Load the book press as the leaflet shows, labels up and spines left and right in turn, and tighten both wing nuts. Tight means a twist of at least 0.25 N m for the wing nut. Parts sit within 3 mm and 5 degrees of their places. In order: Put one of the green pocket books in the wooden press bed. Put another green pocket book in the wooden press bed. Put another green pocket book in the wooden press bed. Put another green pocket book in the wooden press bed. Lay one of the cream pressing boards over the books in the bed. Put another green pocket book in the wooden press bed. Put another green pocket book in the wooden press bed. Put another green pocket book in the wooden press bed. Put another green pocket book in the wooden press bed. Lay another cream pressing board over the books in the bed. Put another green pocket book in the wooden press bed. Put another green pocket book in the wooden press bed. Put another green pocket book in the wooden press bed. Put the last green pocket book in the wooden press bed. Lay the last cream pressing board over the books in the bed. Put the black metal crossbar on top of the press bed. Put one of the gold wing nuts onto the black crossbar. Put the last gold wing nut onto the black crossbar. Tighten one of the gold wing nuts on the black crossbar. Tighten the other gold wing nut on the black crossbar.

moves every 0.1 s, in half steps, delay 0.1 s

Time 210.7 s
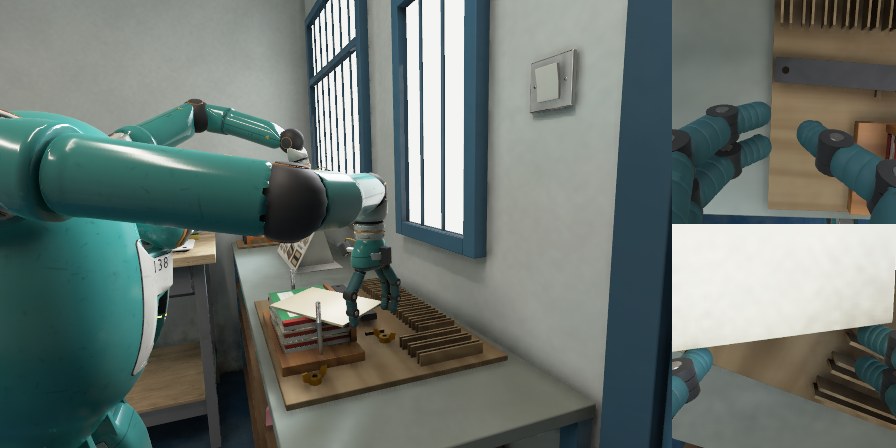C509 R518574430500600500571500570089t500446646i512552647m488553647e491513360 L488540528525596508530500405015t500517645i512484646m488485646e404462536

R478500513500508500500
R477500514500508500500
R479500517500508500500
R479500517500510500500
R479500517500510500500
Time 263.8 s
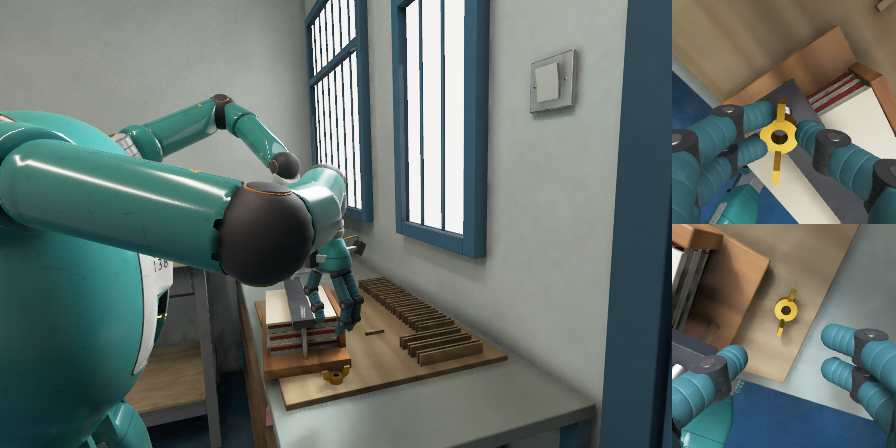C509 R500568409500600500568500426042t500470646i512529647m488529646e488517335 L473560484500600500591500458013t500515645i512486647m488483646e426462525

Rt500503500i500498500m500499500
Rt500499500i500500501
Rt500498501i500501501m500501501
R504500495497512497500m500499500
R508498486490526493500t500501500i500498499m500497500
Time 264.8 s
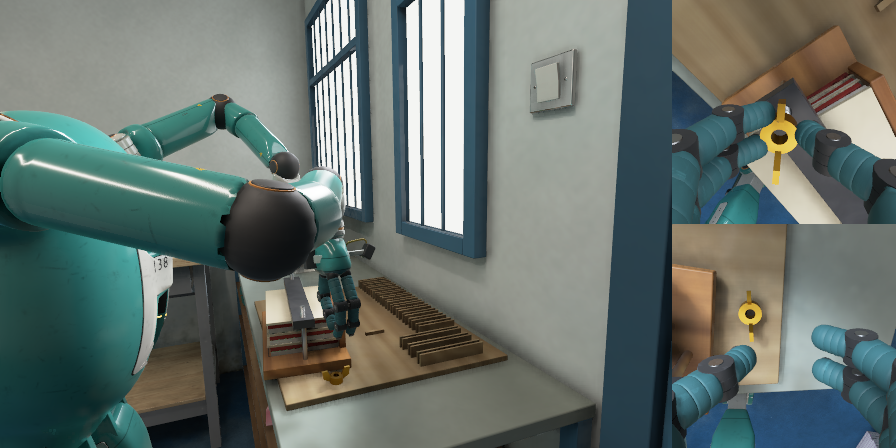C509 R503571403506599485537484409032t500475645i512524646m488525646e489518338 L473560484500600500591500458013t500515645i512486647m488483646e426462525

R501536498i500501500m500501500
R500536500m500500499
R499536502
R500538500
R500538500e498512501
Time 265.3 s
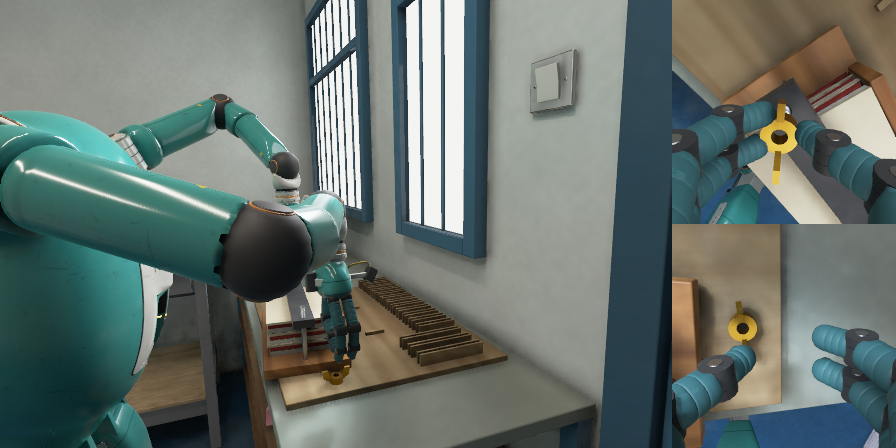C509 R503581403506599484535483408034t500474645i512525646m488525646e487524338 L473560484500600500591500458013t500515645i512486647m488483646e426462525

R500536500
R500534500
R500528500
R500520500
R500512500
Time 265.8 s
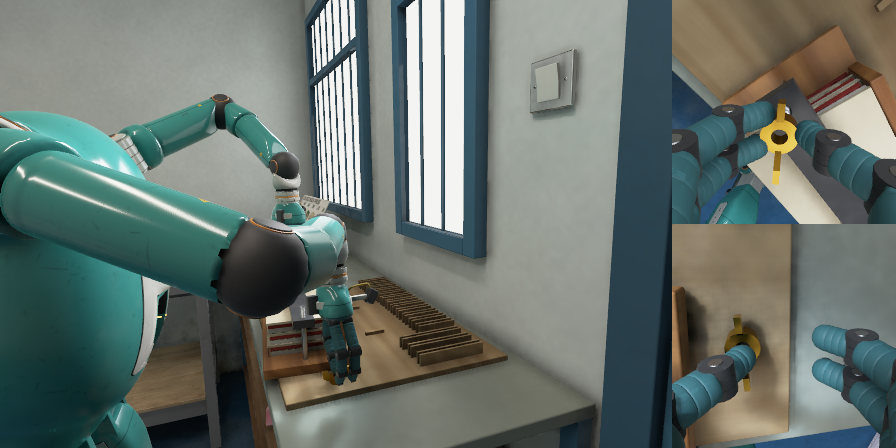C509 R503589403506599484535483408034t500474645i512525646m488525646e486527338 L473560484500600500591500458013t500515645i512486647m488483646e426462525

R499508496498500499500t500499501
R503508488
R505508481t500498502
R506508477
R507510475t500500501
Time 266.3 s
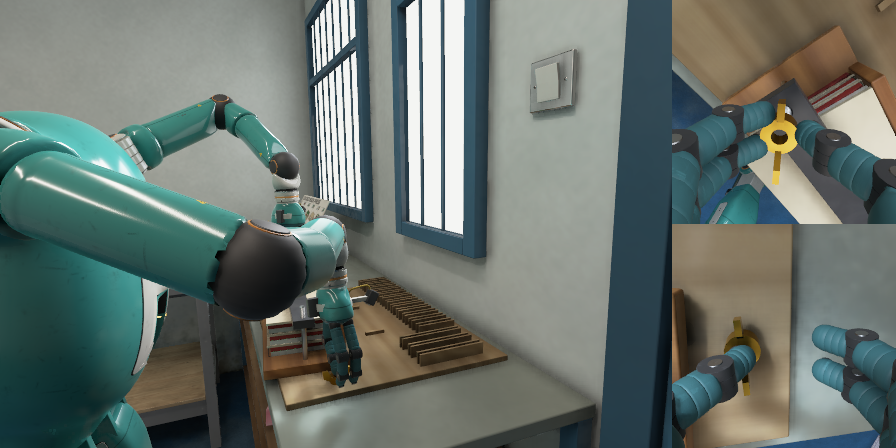C509 R503589402507599486535484408036t500472646i512525646m488525646e486526336 L473560484500600500591500458013t500515645i512486647m488483646e426462525

hold
R500506492t500499501
R500492494t500499501
R499476496
R500462500
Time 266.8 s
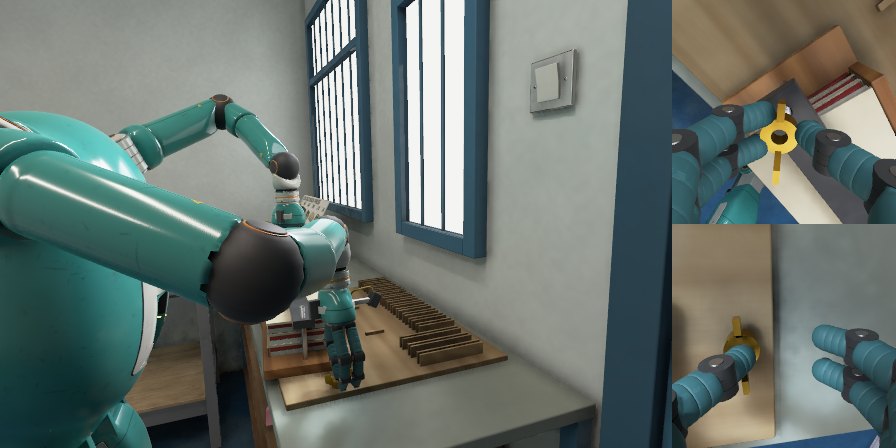C509 R504588399506599484535483408035t500473646i512525646m488525646e486525335 L473560484500600500591500458013t500515645i512487647m488483646e426462525

R499456502
R499456502t500501499
R499456502
R499456502e508472500
R499460502
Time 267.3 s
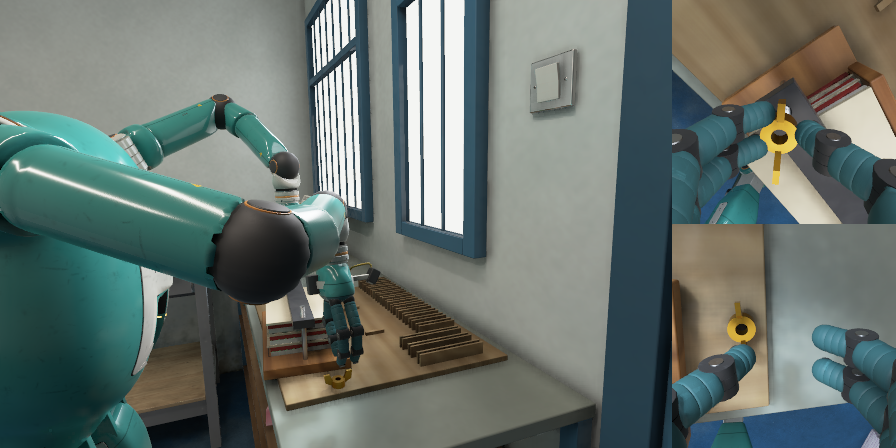C509 R504575399507598484535483408034t500474645i512525646m488525646e488519335 L473560484500600500591500458013t500515645i512487647m488483646e426462525

R498472506504500501500
R497490510508500502500t500499500
R495516511509500505500
R494540515511500505500
R493550517513500506500
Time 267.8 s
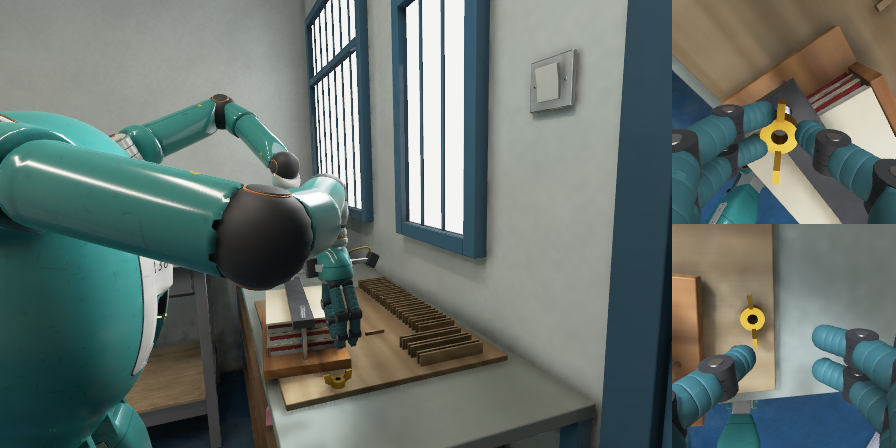C509 R503576402504599491535490407035t500473645i512525646m488525646e487520334 L473560484500600500591500458013t500515645i512487647m488483646e426462525

R494550515513500506500i500501500m500501500
R494544513512500503500
R495536511510500503500
R498520508506500502500
hold
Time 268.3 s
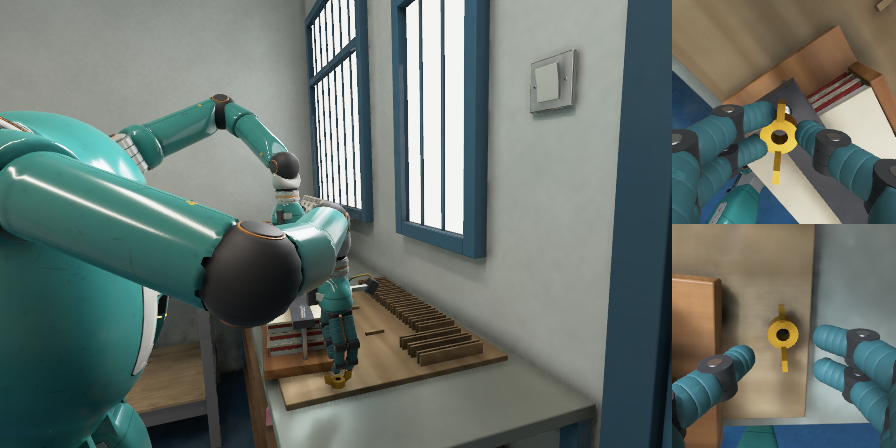C509 R501586406501600500535499407035t500473645i512526646m488526646e485527333 L473560484500600500591500458013t500515645i512487647m488483646e426462525

hold
hold
R499512498t500501500
R499524496501500502500t500504499i500497499m500497499
R501528498t500503500i500497500m500497500
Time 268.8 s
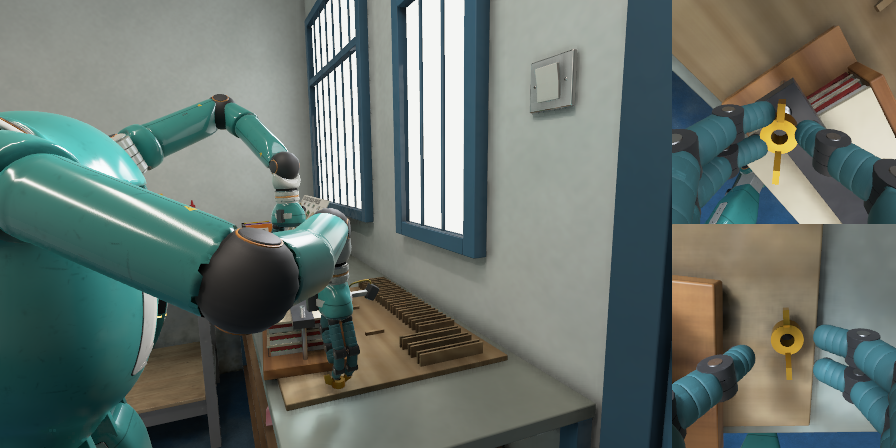C509 R501588406500600501536501407034t500474645i512526646m488526646e484529332 L473560484500600500591500458013t500515645i512487647m488483646e426462525

R501526498t500504500i500496500m500496500
R500520500i500496501m500497501
R500514500i500499500m500499500
R500508500t500507498i500495499m500496499
Rt500501500i500499500m500499500
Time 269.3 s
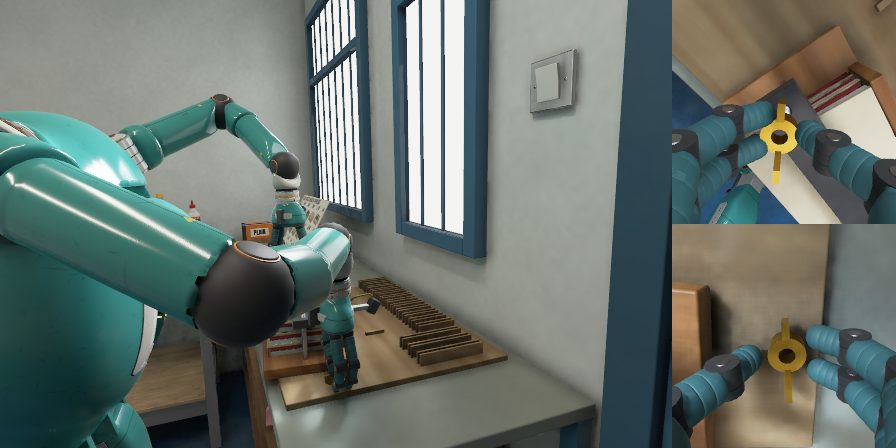C509 R501593406500600501535501407025t500479645i512521646m488522646e483531333 L473560484500600500591500458013t500515645i512487647m488483646e426462525

Rt500504499i500496499m500496499
Rt500502501i500496501m500497501
hold
Rt500503501i500496501m500497501
Rt500498500i500500499m500495500
Ri500500499m500495500
